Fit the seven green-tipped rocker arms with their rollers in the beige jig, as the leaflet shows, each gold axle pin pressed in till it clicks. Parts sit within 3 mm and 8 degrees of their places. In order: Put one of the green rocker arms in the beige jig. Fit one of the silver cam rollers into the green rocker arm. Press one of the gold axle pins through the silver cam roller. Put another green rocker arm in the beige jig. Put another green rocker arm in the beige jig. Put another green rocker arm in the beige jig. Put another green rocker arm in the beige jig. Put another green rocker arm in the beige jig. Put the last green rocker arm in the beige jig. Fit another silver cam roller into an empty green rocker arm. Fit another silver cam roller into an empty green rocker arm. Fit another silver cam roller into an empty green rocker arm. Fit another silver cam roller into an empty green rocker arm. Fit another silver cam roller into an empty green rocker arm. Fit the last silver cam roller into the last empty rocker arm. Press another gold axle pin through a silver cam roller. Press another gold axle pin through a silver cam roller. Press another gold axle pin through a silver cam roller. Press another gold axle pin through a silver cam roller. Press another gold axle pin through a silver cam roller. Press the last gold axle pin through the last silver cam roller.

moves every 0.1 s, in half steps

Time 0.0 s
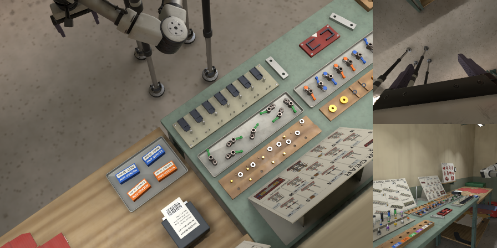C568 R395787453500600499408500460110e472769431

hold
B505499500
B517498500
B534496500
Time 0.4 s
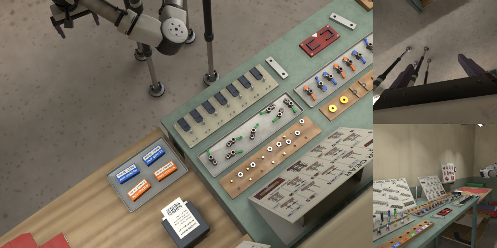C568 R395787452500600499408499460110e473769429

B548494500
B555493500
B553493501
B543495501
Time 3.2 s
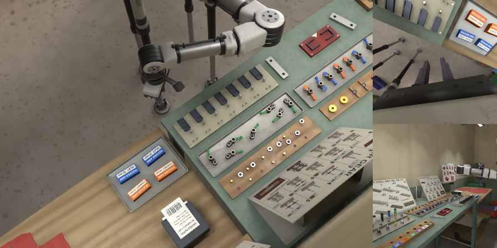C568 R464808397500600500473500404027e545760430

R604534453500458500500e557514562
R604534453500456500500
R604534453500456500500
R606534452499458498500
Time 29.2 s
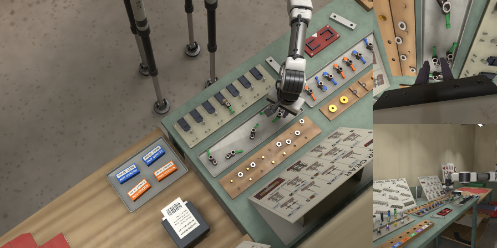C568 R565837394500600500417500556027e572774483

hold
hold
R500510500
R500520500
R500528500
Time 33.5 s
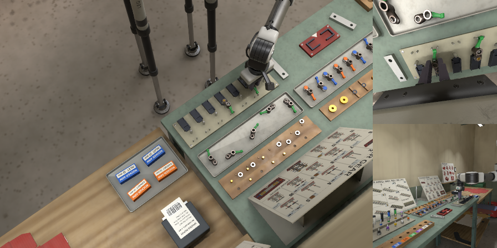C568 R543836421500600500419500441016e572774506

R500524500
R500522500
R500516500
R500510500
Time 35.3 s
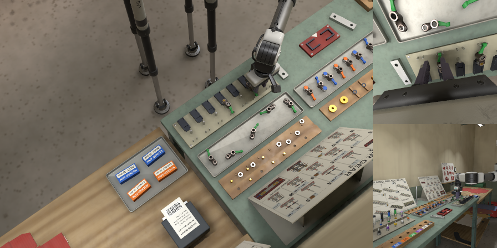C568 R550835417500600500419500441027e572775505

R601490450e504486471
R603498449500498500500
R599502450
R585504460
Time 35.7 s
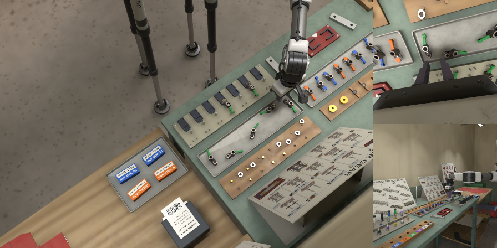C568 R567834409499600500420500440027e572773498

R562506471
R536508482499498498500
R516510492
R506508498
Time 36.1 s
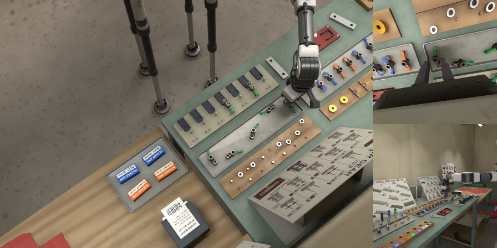C568 R576836405500600500421500439027e573775494

R500506500
hold
hold
hold
R500512500
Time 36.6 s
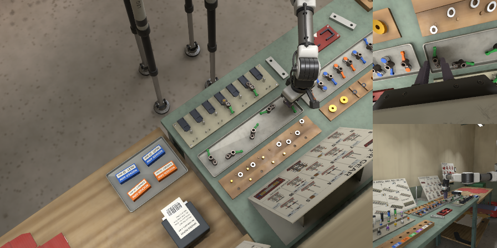C568 R576837405500600500421500439027e573775494

R498522501
R499528503e500506500
R499526503
R500518500
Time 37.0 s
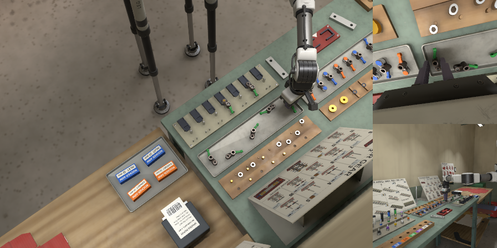C568 R576841405500600500421500439027e573777494

R500512500
hold
R500502500
hold
R500500500500502500482
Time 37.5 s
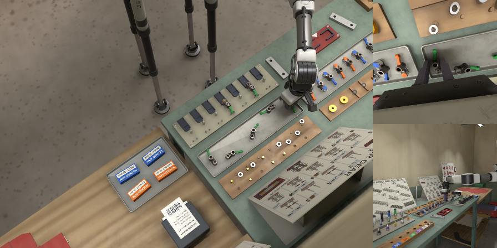C568 R576843405500600500421500439027e572777494

R500500500
hold
hold
hold
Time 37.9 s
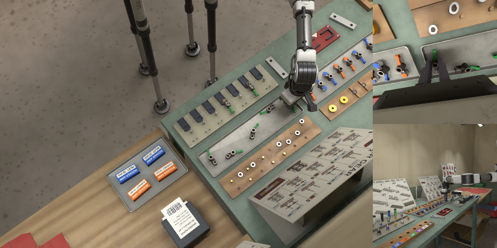C568 R576843405500600500420500440017e572777494

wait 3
R500484500
R497466503
R485450516
R468448535
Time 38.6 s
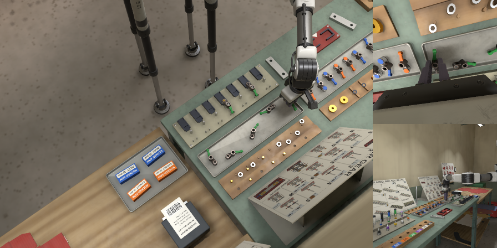C568 R575837406500600500420500440016e573775495

R446462561e496478559
R429480578501502502500e493486573
R423496586e488494577
R428502580501502502500e486502571
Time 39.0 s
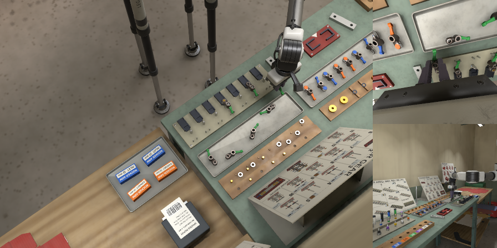C568 R562832420500600500420500440016e571772509

R444504562e488502554
R464504541e492502535
R482506522e495502515
R492510507e500502504
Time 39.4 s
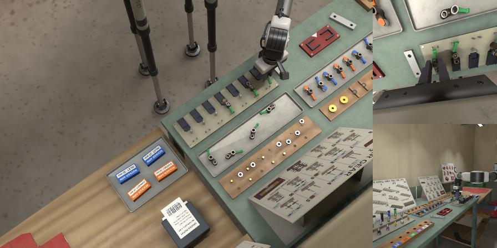C568 R554833429500600500419500441016e569772517

R498508501500502500500e500502500
R500504500
hold
hold
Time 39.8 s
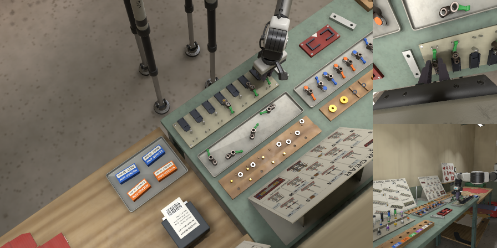C568 R554834429500600500419500441016e569773518

hold
R500504500
R500510500
R500518500
R500524500
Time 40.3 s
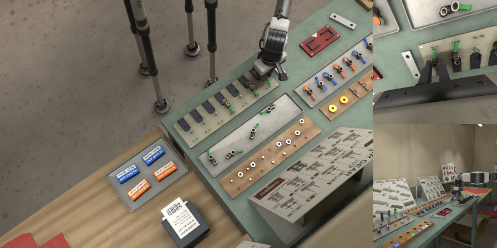C568 R554836429500600500419500441016e569774518

R500524500
R500522500
R500516500
R500510500
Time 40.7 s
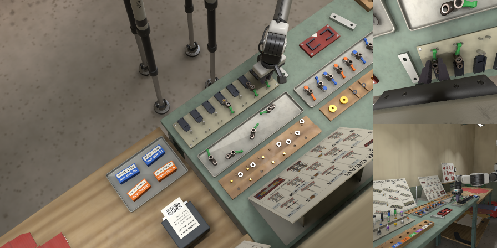C568 R554840429500600500419500441016e569776517

R500504500
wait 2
R500500500500500500515
R500500500500500500511
hold
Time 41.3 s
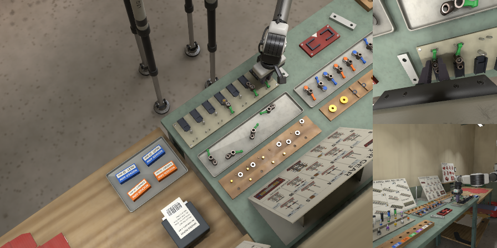C568 R554841429500600500419500441016e569777517

hold
R500498500
R499488498
R500474496
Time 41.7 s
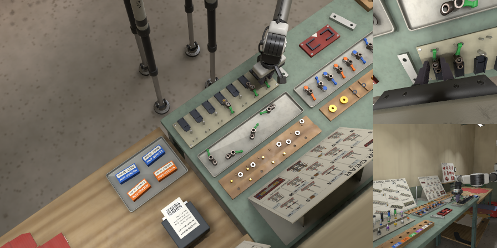C568 R554840429500600500419500441027e569776517

R500470483500510500500
R501474470500522500500
R502484459500546500500e510484453
R505490456500564500500
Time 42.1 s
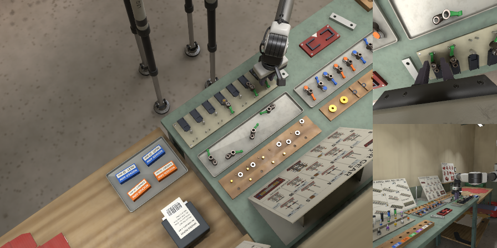C568 R554835425500600500414500450027e571774512

R503496456500578500500
R502498454500584500500
R502500454500586500500e508496452
R502500454498586501500e504494454
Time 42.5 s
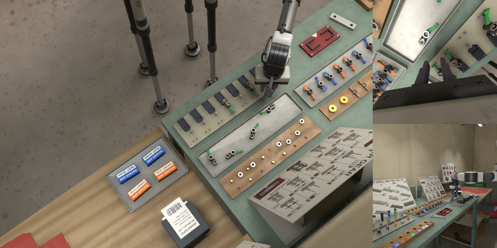C568 R555834415500600501400500509027e572773502

R502500454498584501500e504496458
R502502454498584501500e503502456
R502502454500582500500e501502457
R503504456500576500500e500500455
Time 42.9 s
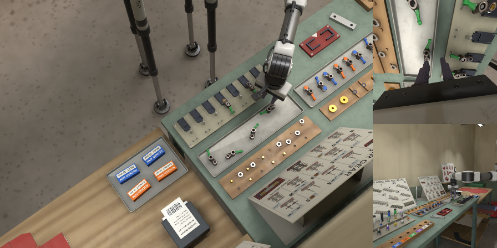C568 R555835406500600501422499562027e573773493

R501504461498558501500
R500506472497536499500
R501508485499516498500
R502508493500506500500
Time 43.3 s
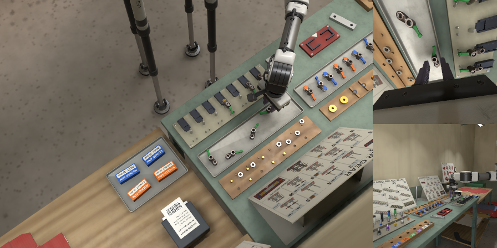C568 R555835400500600500443500582027e572773488

R501506497
R500504500
hold
hold
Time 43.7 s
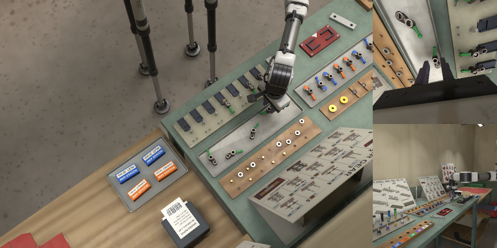C568 R555837400500600500444500583027e572774487

hold
R500510500
R500520500
R500528500
R500526500
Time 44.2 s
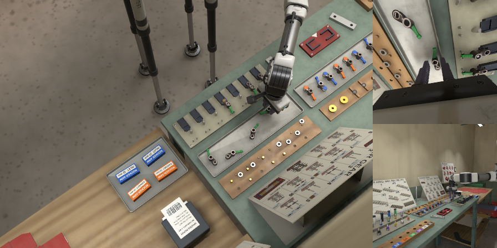C568 R555839400500600500444500583027e572776487

R500520500
R500510500
hold
hold
R500500500500500500482
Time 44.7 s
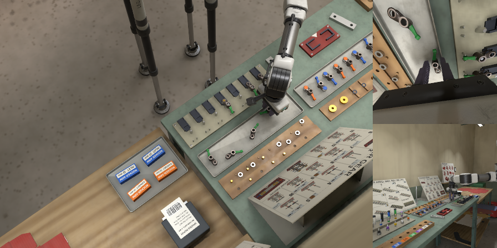C568 R555843400500600500444500583027e572778487

hold
hold
hold
hold
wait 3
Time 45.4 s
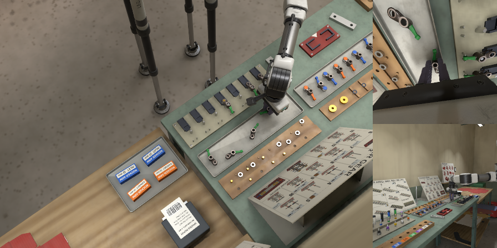C568 R555843400500600500444500583016e572778487

R500486500
R499470503
R493456505499496498500e501470504
R484456508500490500500
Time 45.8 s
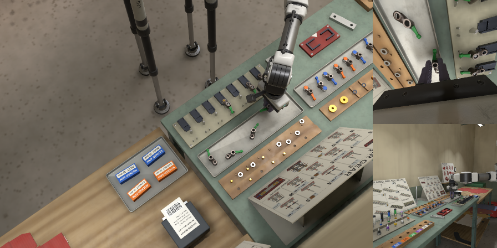C568 R555838400500600500443500582016e572775488

R475464514500470500500
R467478519503448501500
R465488520502428499500
R462494518502416499500e501492508
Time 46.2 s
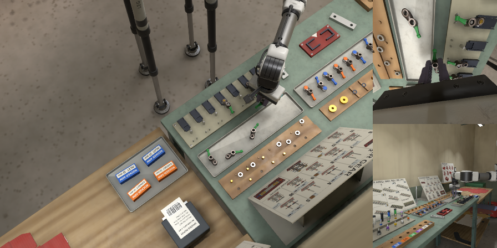C568 R549832403500600500420500560016e572772489

R461498521500410500500e501494508
R461498521500410500500
R461500521500410500500
R462500518500410500500
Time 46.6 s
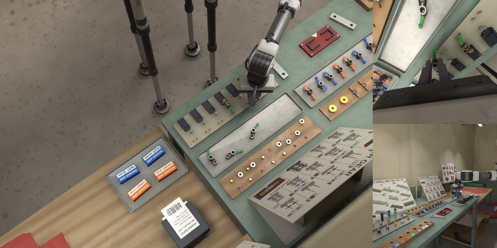C568 R541832407500600500400500503016e573772491

R461500521503412501500
R463500520503416501500
R467504519500434500500
R471506515500456500500
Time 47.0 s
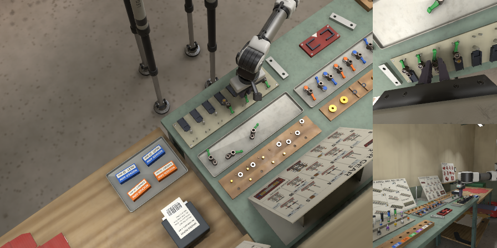C568 R534832411500600500414500449016e573774492

R482508509500478500500e503484501
R493508503e501482497
hold
R498504501
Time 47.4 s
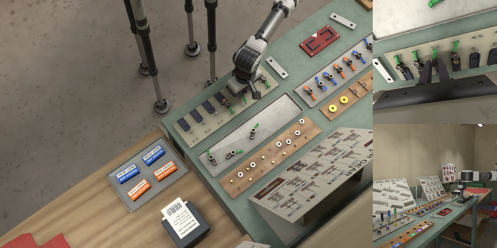C568 R532834412500600500419500441016e573772492

hold
hold
hold
R500504500
R500508500500498500500
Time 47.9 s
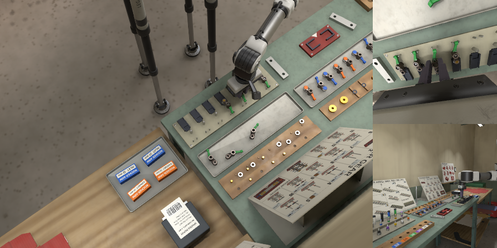C568 R531834412500600500419500441016e573772492

R500516500
R500522500
R500526500
R500524500
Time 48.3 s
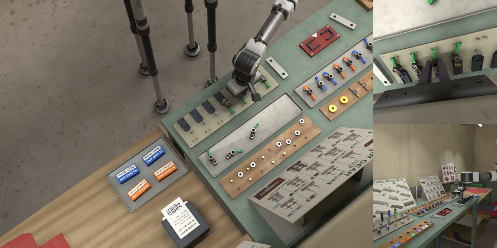C568 R531838412500600500420500441016e573775492

R500516500
R500508500
R500504500
hold
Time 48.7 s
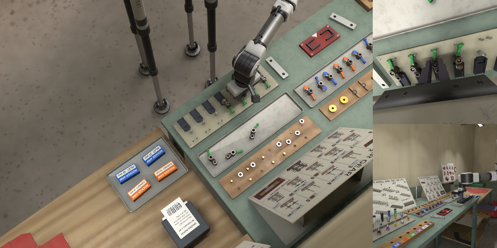C568 R531841412500600500420500441016e572776492

hold
R500502500500500500515
R500502500500500500510
hold
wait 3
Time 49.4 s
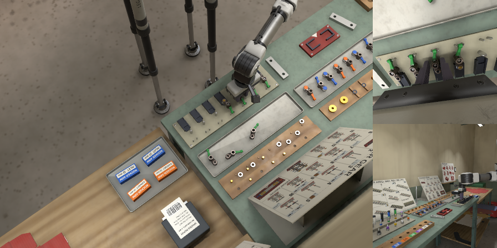C568 R531841412500600500420500441026e572776492

R502492499
R501480497
R506470483500506500500
R512468457500516500500e500480466
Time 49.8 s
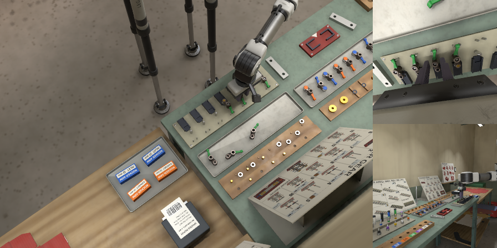C568 R532837410500600500418500443026e573775491

R519476437500534500500e499482447
R523488425500558500500e496490437
R524496423500576500500e493498436
R524500421500584500500e491500435
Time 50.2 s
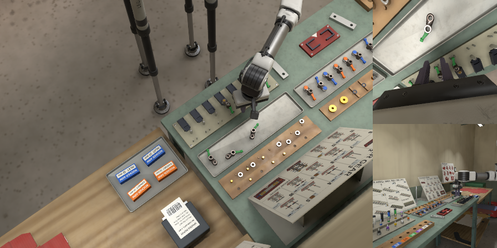C568 R537834395500600501402500480026e571772479

R523502423498584501500e488502438
R520504428498580501500e487502443
R518504440498566501500
R512506459499546498500
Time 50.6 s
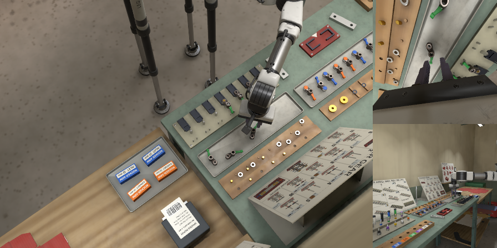C568 R541835382499600501405499530026e569773468

R506508476499524498500
R503508490
R501508497498502501500
hold
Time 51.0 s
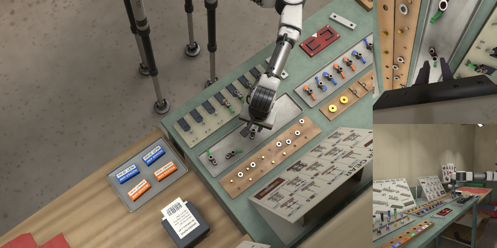C568 R541836380500600500407500537026e568774465

hold
hold
R500512500
R501522502
R501528502
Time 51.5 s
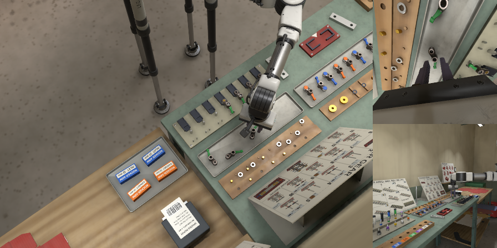C568 R541839380500600500407500537026e568775466

R502526499
R500520500
R500512500
R500504500
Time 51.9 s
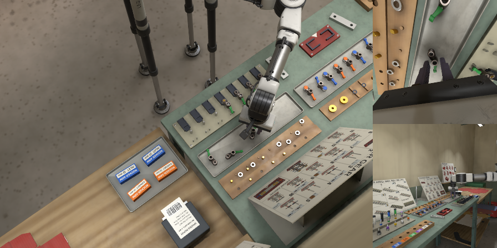C568 R541843380500600500407500537026e568778466

hold
hold
R500500500500502500483
hold
hold
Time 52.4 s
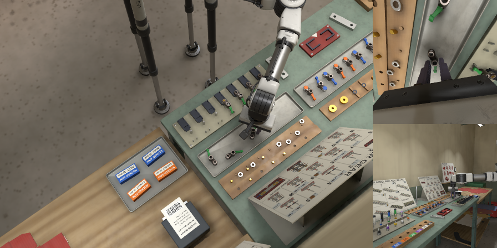C568 R541843380500600500407500538017e568778466

hold
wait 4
R500484500e500486500
R498468501e502476499
R493456503500502500500
